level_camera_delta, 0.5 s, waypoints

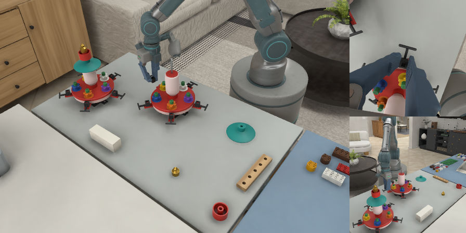R -115 803 1147, -2 100 0, 81 1 59, 17. Base. Camera 1640, -2 67 74, 100 3 0

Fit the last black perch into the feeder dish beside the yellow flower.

R530510496500508499483 B500500500
